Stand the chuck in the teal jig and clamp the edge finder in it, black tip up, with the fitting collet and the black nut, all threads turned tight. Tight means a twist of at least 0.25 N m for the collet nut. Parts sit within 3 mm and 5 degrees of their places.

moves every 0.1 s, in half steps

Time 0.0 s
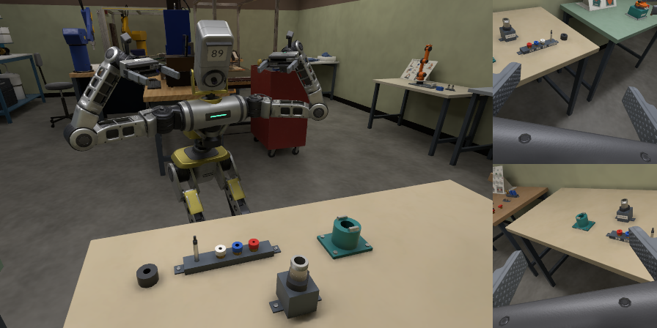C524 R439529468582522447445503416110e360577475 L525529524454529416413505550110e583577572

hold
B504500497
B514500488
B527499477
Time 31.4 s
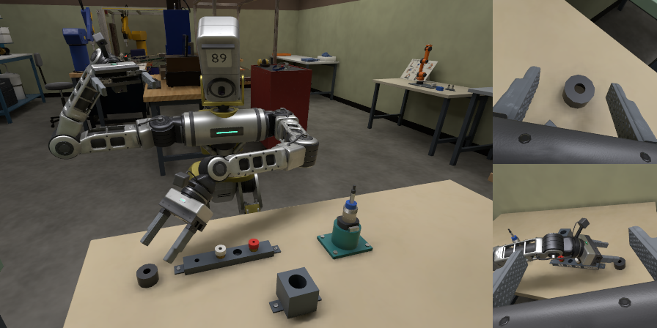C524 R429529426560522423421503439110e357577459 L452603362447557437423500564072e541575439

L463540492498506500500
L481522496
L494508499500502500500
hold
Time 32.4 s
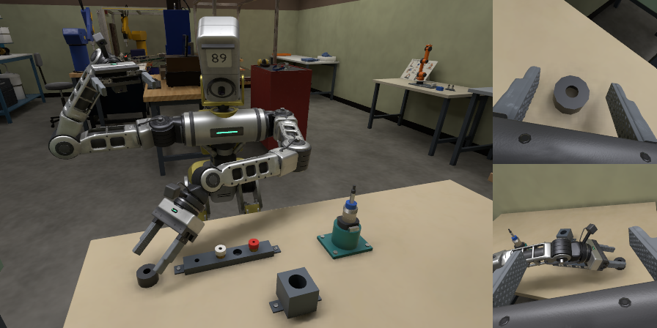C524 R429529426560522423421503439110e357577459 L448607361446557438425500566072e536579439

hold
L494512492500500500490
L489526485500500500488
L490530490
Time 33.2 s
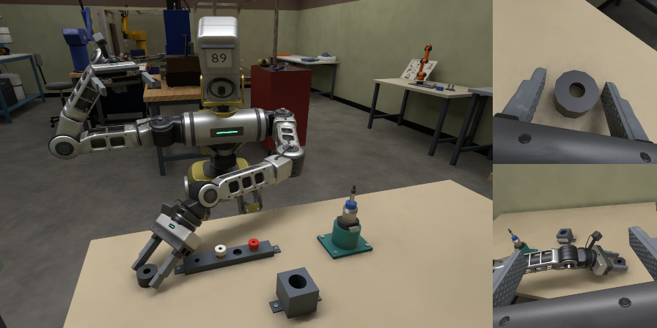C524 R429529426560522423421503439110e357577459 L447616359446557438425500566060e532583439

hold
hold
L500500500500500500460
L500500498500500500460
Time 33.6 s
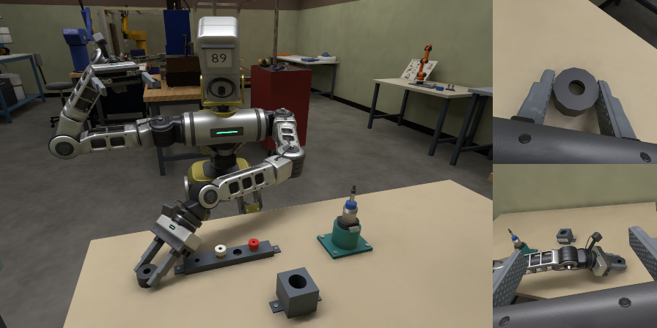C524 R429529426560522423421503439110e357577459 L447616359446557438425500566042e532584439

L500500498500500500460
L500500500500500500490
L500500500500500500490
L500500500500500500490
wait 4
L500476500
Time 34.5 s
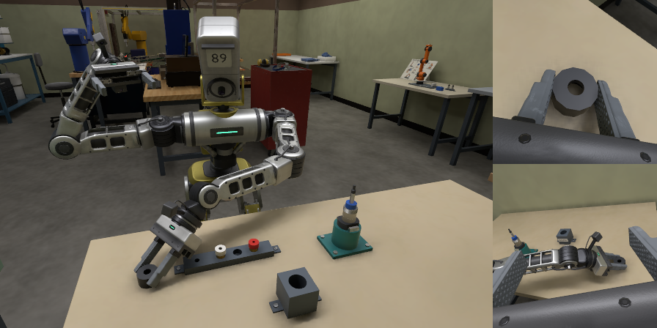C524 R429529426560522423421503439110e357577459 L447616359446557438425500566042e532584439

L506450501500496500500e509466498
L529436507500490500500
L558438513500482500500
L580446516500476502500
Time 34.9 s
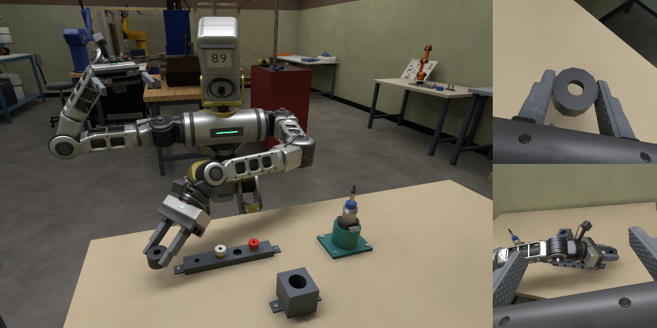C524 R429529426560522423421503439110e357577459 L455603361452557433418500558042e539576439

L592454519500472500500
L596458518500470500500
L598458520500470500500
L598460520500470500500
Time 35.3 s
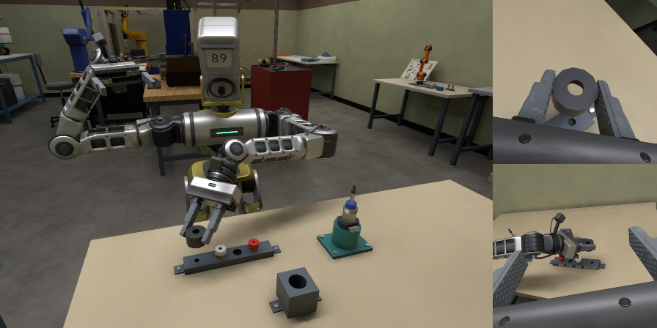C524 R429529426560522423421503439110e357577459 L476594366468556424408500538042e555570442

L600460521500468500500e558470524
L600460521500468500500e555468527
L600458521500470500500e553472528
L597460522502470500500e549474530
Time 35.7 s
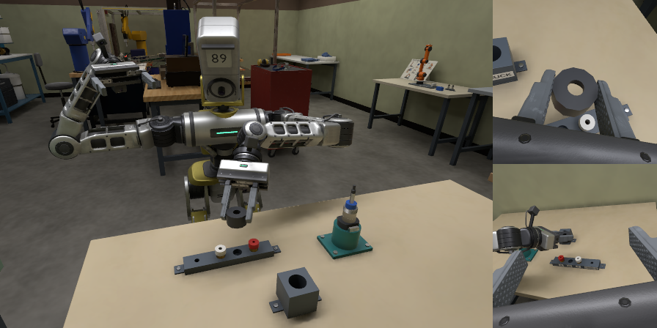C524 R429529426560522423421503439110e357577459 L498585370487556418401500516042e568564448

L597460522502470500500
L599460523500468500500
L601458523500468500500
L599458525500470498500
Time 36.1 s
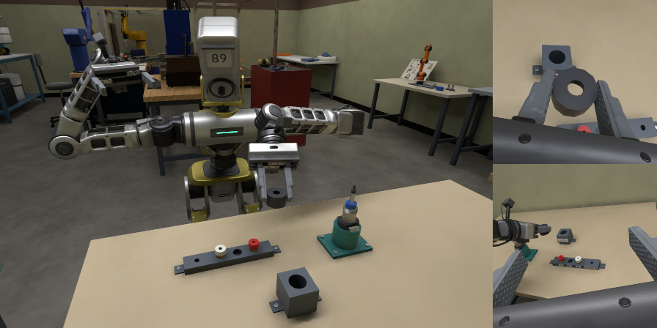C524 R429529426560522423421503439110e357577459 L520576376506556418400500493042e577559455

L599460525500470498500
L601464525500470500500
L601468525500470500500e536486539
L601476525500474500500e537488543
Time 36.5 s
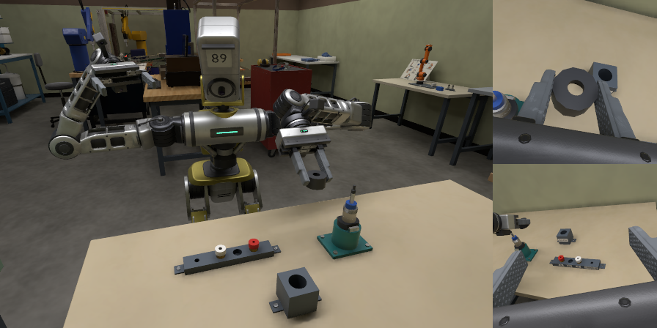C524 R429529426560522423421503439110e357577459 L541569381524556421404500472042e585556463

L603484526500476500500
L601496527500480500500
L591506525500484500500
L560528516500490498500
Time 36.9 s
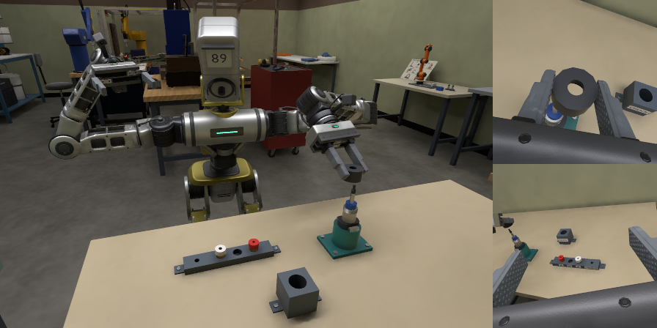C524 R429529426560522423421503439110e357577459 L562569387534556425409500458042e594558473

L527548506500494498500
L508556502
L502554500
L500550500
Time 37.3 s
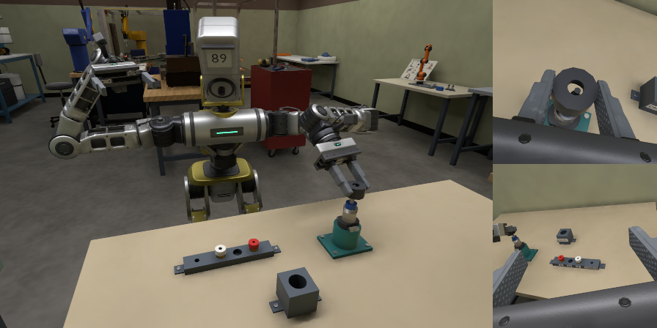C524 R429529426560522423421503439110e357577459 L564581387536556426410500457042e597563475

L498546502e503510503
L498526502e505504505
L500506500
hold
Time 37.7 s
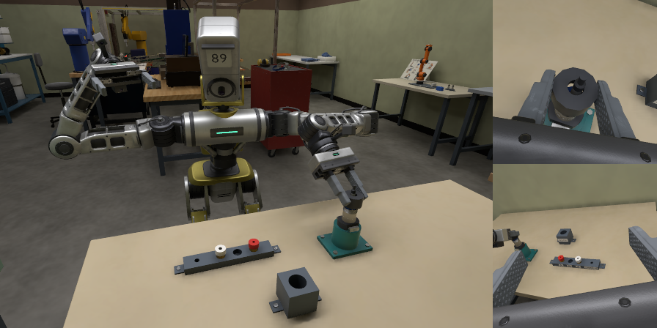C524 R429529426560522423421503439110e357577459 L564586387536556426410500457042e598565476

hold
L498506502
L498512502
L500512500
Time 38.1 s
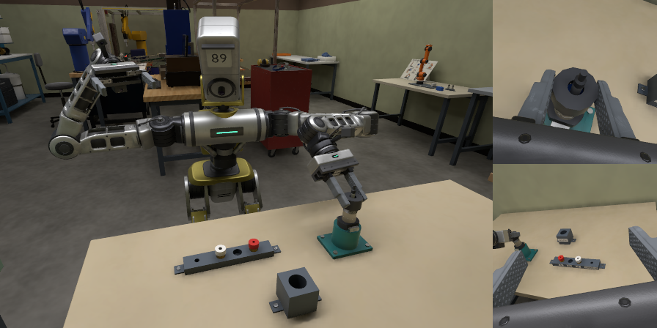C524 R429529426560522423421503439110e357577459 L564588387536556425410500457042e598566476

L500510500
L500508500
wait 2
L500506502
L500504502
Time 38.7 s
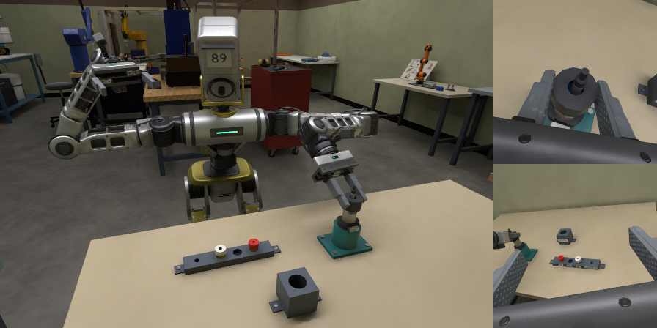C524 R429529426560522423421503439110e357577459 L564588387536556425410500457042e598566476

hold
L500506500
hold
hold
L498504500500514500500
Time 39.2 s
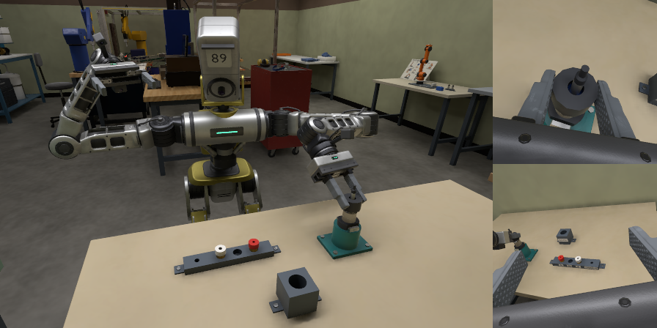C524 R429529426560522423421503439110e357577459 L564588388536556425410500457042e598566476

L498504500500528500500
L496504499502534500500
L496504499502534500500
L498504500500532500500
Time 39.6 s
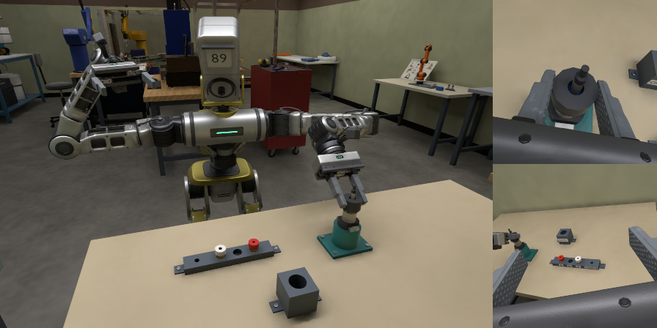C524 R429529426560522423421503439110e357577459 L563588387518556419402500479042e602569484

L498504500500524500500
L500504500500514500500
L500504500502504500516
hold
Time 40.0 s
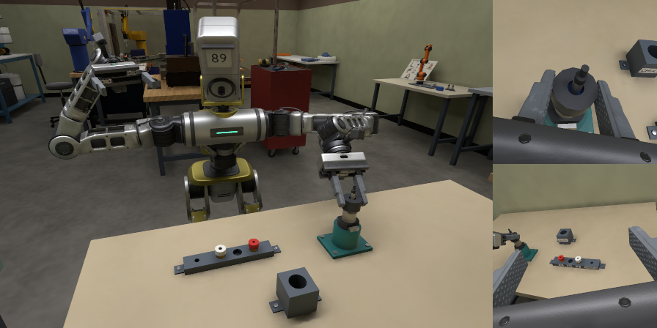C524 R429529426560522423421503439110e357577459 L563588387508556418400500491044e604570487

L500504500500500500500
hold
L500498500502500500500
L500500498514500501500
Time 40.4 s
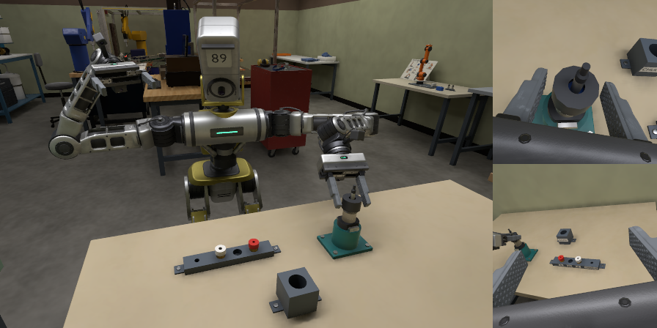C524 R429529426560522423421503439110e357577459 L563589388508557418400500490058e604570487

L500502500526500502500
L500502502534500504500
L500502502538500505497e479472465
L500502502538500503500
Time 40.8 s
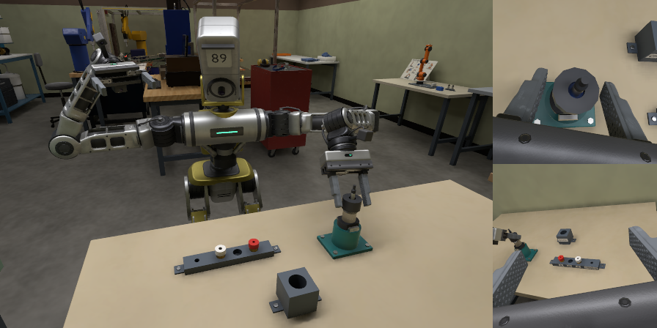C524 R429529426560522423421503439110e357577459 L563589388506575434400500491055e601565481

L499502504538500503500
L499502504538500503500
L499502504538500503500
L499502504538500503500
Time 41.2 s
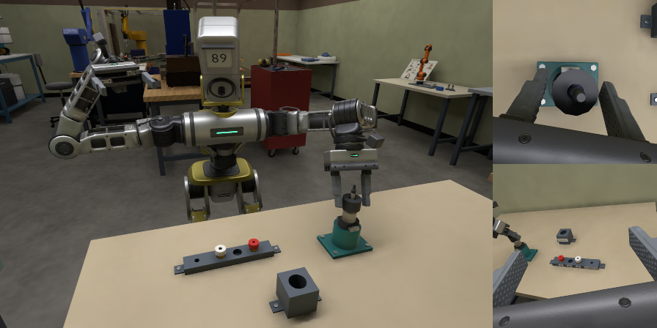C524 R429529426560522423421503439110e357577459 L563590388504591459400500491055e594561472

L501502504536500504500
L499504504536498504500
L499504504536498502500
L501502504534500502500
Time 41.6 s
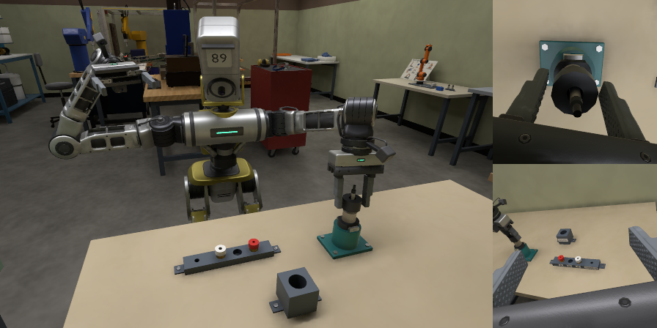C524 R429529426560522423421503439110e357577459 L563591389501599486400500490055e585558462

L501502504531500501500
L500502502518500500500
hold
hold
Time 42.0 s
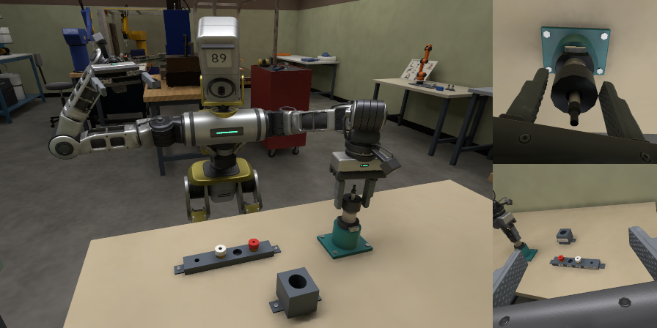C524 R429529426560522423421503439110e357577459 L563591390500600501400500491055e579557457

L502500500498500500460
L500500500498500500460
L500500500500500500460
L500500500500500500490
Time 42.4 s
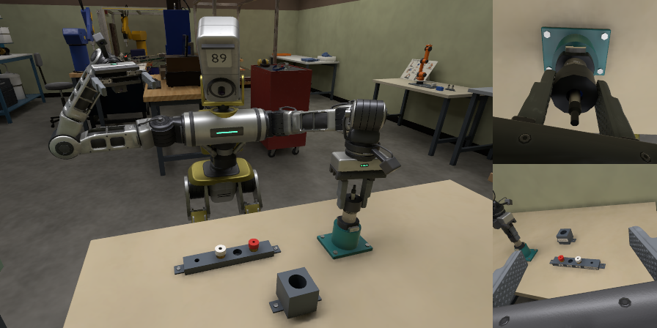C524 R429529426560522423421503439110e357577459 L563591390500600500400500491042e579557457

L500500500500508500490
L500500500500546500490
L500500500500586500500
L500500500500604500500
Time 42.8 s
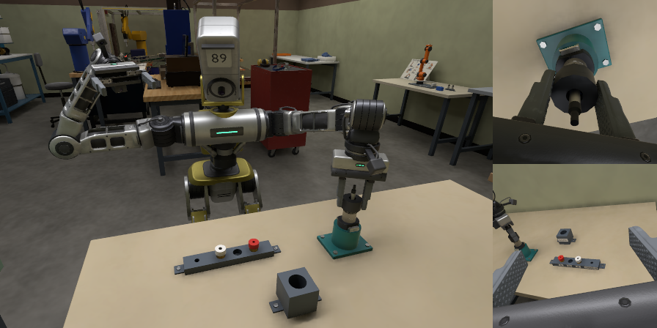C524 R429529426560522423421503439110e357577459 L563591390500600500406500534042e579557457

L500500500500608500500
L500500500502608500500
L502500500502608500500
L502500500500610500500
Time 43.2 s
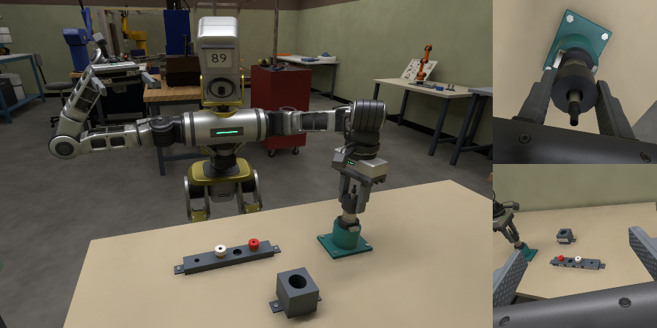C524 R429529426560522423421503439110e357577459 L562591390500600500461500592042e579558457

L502500500500610500500
L502500498500608500500
L502500498500608500500
L502500498500608498500
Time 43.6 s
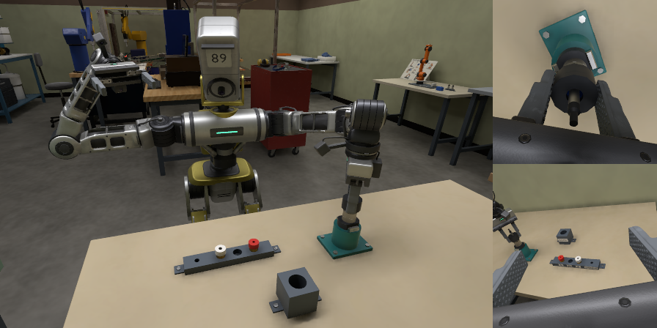C524 R429529426560522423421503439110e357577459 L562591390499600500532500595042e579559457

L500500498500608498500
L500500498500608500500
L500500498500608500500
L500500498500608500500
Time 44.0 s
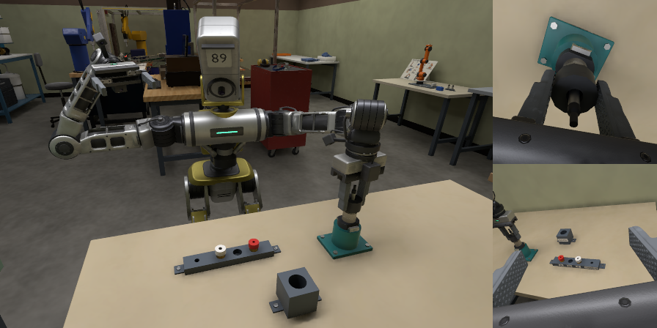C524 R429529426560522423421503439110e357577459 L563591390499600501595500532042e579559456

L500500498498602500500
L500500498498564498500
L500500498500514498512
L500500498500458498500e498492502
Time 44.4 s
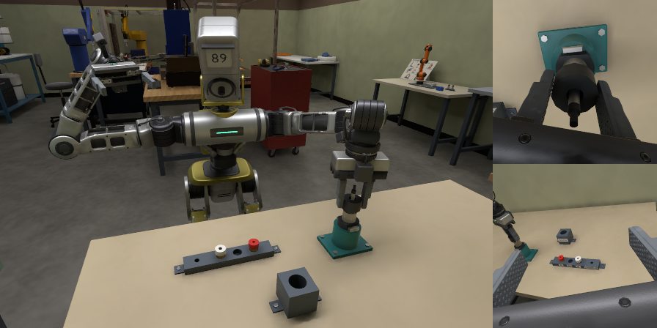C524 R429529426560522423421503439110e357577459 L563591390500600501600500500054e579559456

L500500498498414500500e501482504
L500500500498394500500
L500500500500390500500e499488504
L500500500500392500500
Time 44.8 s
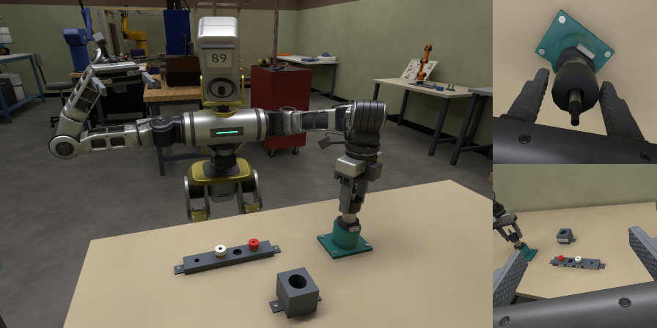C524 R429529426560522423421503439110e357577459 L563591390500600500570500571054e579556457

L500498500500392500500
L500500500500392500500
L500500500500392500500
L500500500500392500500
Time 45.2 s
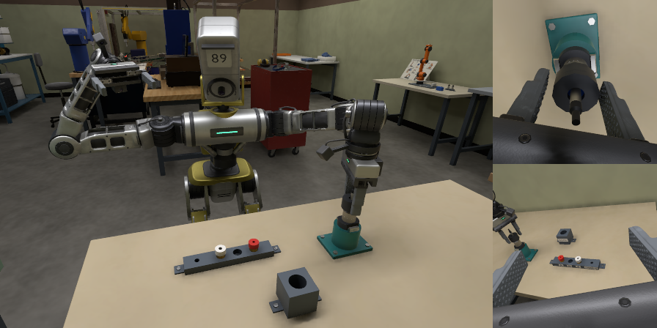C524 R429529426560522423421503439110e357577459 L563591390500600500496500600054e579556457

L500500500500392500500
L500500500498392500500
L500500500498392500500
L500500500500392500500e499490504
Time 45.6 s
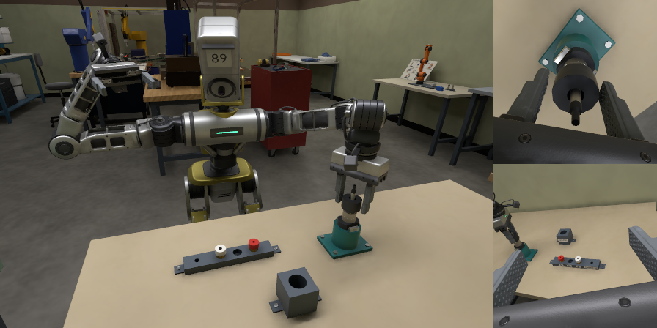C524 R429529426560522423421503439110e357577459 L563591390500600500424500565054e579555458

L500500500500390500500
L498500500500390500500
L500500500500392500500
L500500500500392500500
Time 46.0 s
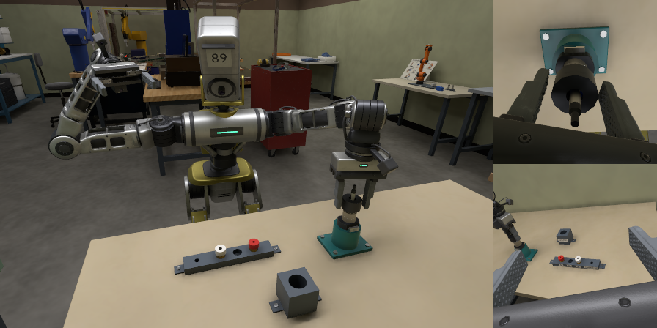C524 R429529426560522423421503439110e357577459 L563591390500600500401500488054e579554458

L500500500500392500500
L500500500500392500500
L500500500500392500500
L500500500500392500500
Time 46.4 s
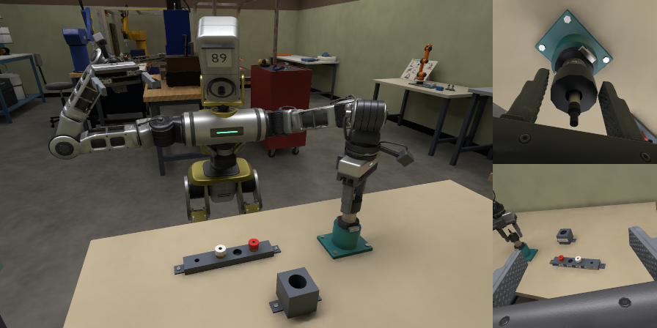C524 R429529426560522423421503439110e357577459 L563591390500600500441500419054e579553458

L500500500500392500500
L500500500500392498500e497488505
L500500500500392498500
L500498500500392500500
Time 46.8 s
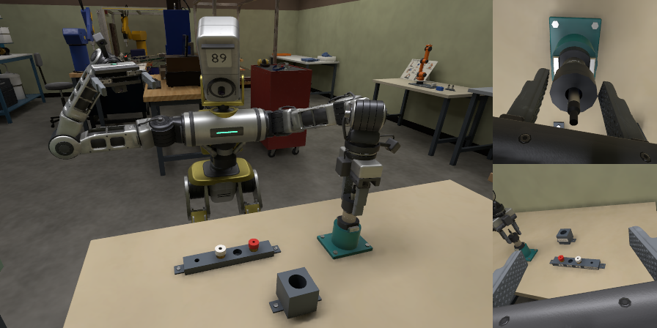C524 R429529426560522423421503439110e357577459 L563591390500600500519500402054e578551459

L500500500500392500500
L502500500500392500500
L500500500498398500500
L500500500500436500500
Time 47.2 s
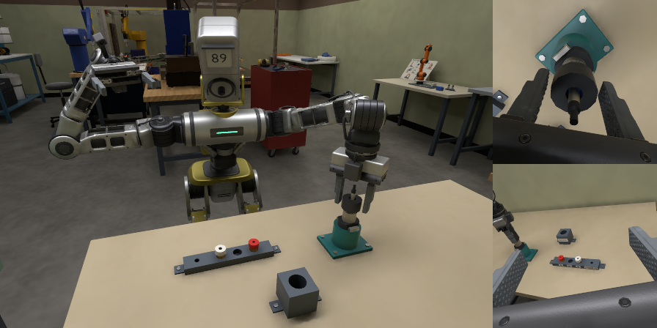C524 R429529426560522423421503439110e357577459 L563591390500600500582500442054e578550459

L500500500500478500500
hold
hold
L500500500500502500460
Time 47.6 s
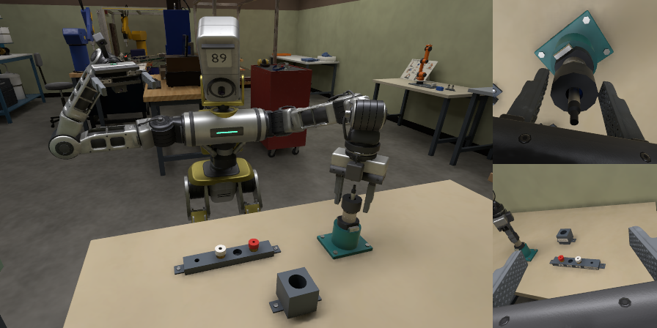C524 R429529426560522423421503439110e357577459 L563591390500600500584500446052e578550459

L500500500500500500460
L500500500500500500460
L500500500500500500490
L500500500500508500490
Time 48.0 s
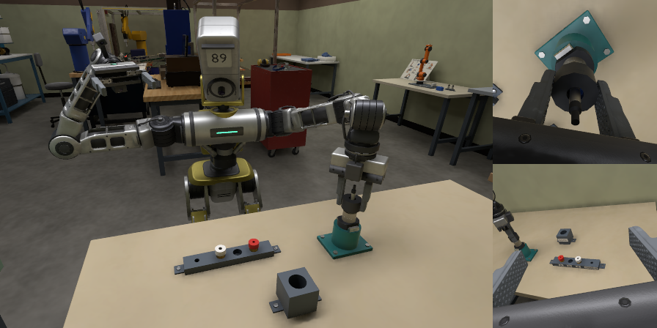C524 R429529426560522423421503439110e357577459 L563591390501600500583499445042e578550459

L500500500500546500490
L500500500502586500500
L502500500502604500500
L502500500500608500500
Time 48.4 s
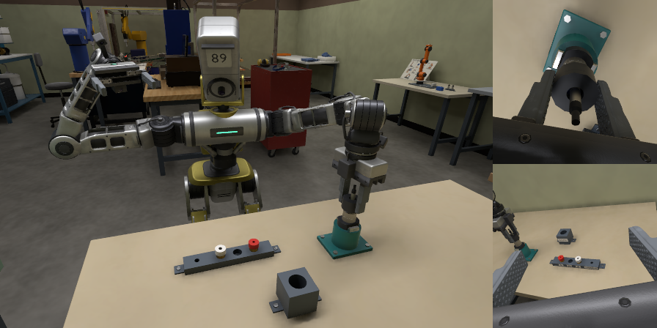C524 R429529426560522423421503439110e357577459 L562591390500600500534500406042e578551459

L502500500500608500500
L502500498500608500500
L500500498500608500500
L502500498500608500500
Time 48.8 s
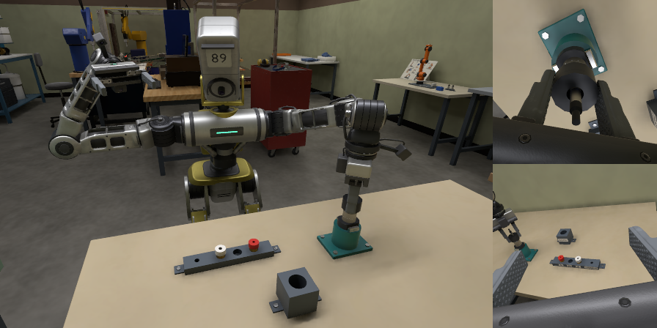C524 R429529426560522423421503439110e357577459 L562591390500600500454500411042e579553458

L502500498500608500500
L500500498500608498500e498498502
L500502498498608498500
L500502498498608500500
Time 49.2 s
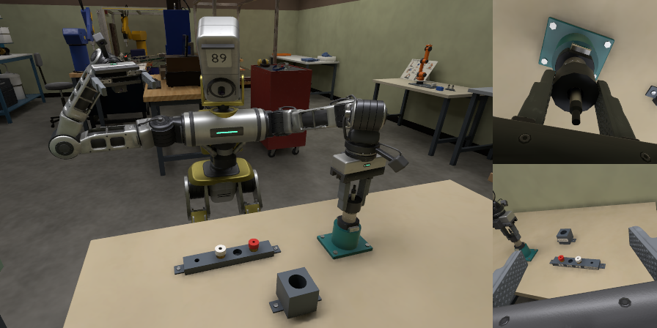C524 R429529426560522423421503439110e357577459 L563591390500600500404500473042e579553458

L500502498500608500500
L500500498500608500500
L500500498498608500500
L500500498498610500500
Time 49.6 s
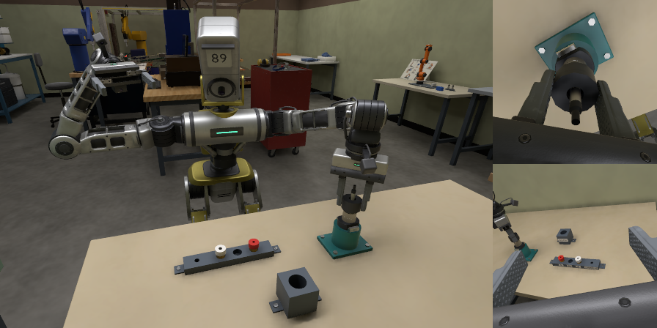C524 R429529426560522423421503439110e357577459 L563591390499600500414499552042e579555458

L500500498500610498500
L498500498500608498500
L498500498498608500500
L498500498500608500500
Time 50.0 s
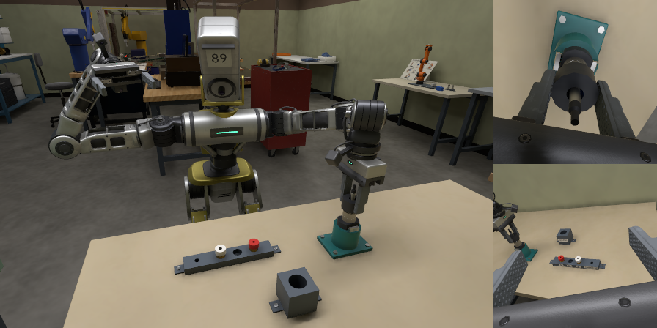C524 R429529426560522423421503439110e357577459 L563591390500600500480500598042e579556458

L498500498500608500500
L498500498500608500500
L498500498500610500500
L498500500500610500500
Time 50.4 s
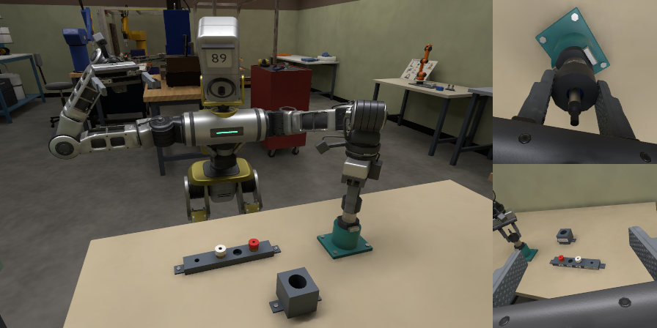C524 R429529426560522423421503439110e357577459 L563591390500600501558499581042e579557457

L498500500500608500500e501496504
L498500500500608500500
L500500500500608500500
L500500500500602500500
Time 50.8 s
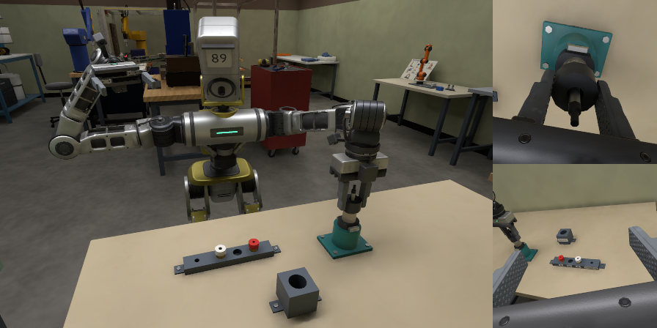C524 R429529426560522423421503439110e357577459 L563591390500600500599500513042e579557457

L500500500500562500500
L500500500500514500512
L500500500500458500500
L500500500500414500500
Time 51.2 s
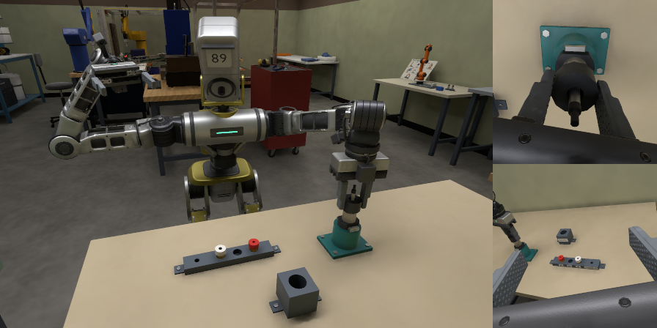C524 R429529426560522423421503439110e357577459 L563591390500600500598500519042e579557457

L500500500500394500500
L500500500500392500500
L500500500500392500500
L500500500500390500500
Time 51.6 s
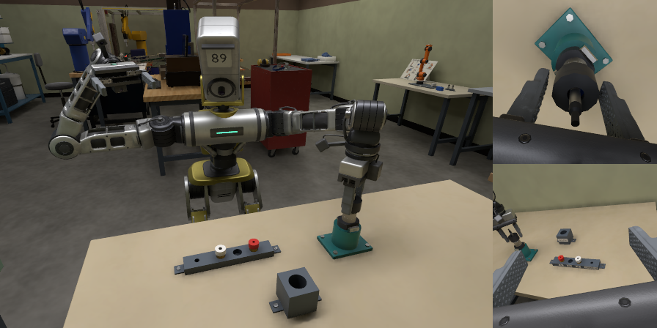C524 R429529426560522423421503439110e357577459 L563591390500600500553500585054e579557457

L500500500500390500500
L500500500498392500500
L500500500498392500500e501490504
L500500500500392500500
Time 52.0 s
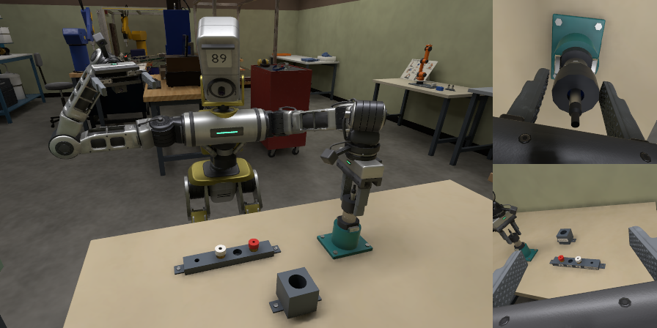C524 R429529426560522423421503439110e357577459 L563591390500600500474500596054e579556458

L500500500500392500500
L500500500500392500500
L500500500500392500500
L500500500500390500500
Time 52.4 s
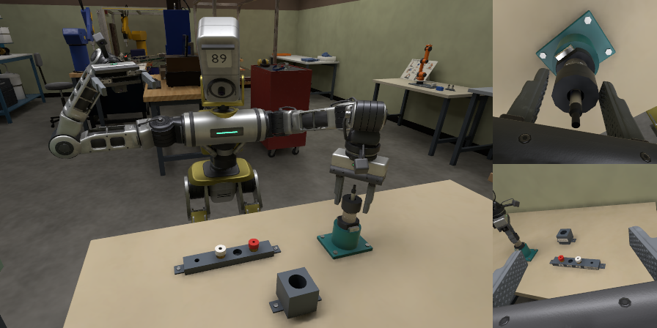C524 R429529426560522423421503439110e357577459 L563591390500600500411500546054e579555458

L500500500500390500500
L500500500498392500500
L500500500498392500500
L500500500500392500500
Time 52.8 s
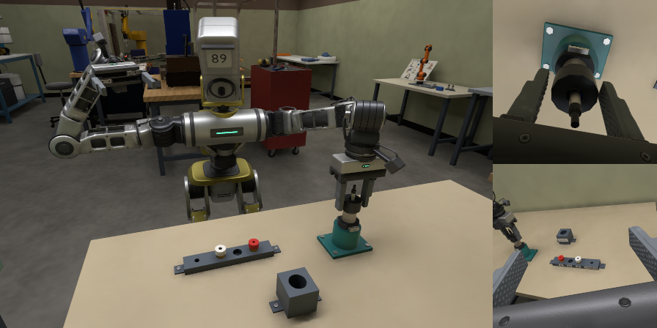C524 R429529426560522423421503439110e357577459 L563591390500600500406500466054e579554458

L500500500500392500500e498488502
L500500500500392500500
L500500500500392500500
L500500500500390500500
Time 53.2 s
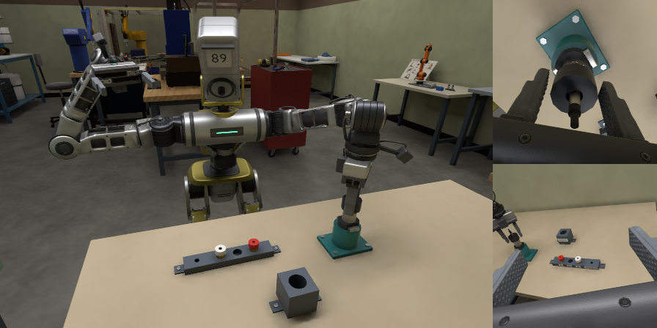C524 R429529426560522423421503439110e357577459 L563591390500600500461500408054e579552459

L500498500500390500500
L500500500500392500500
L500500500500392500500
L500500500500392500500
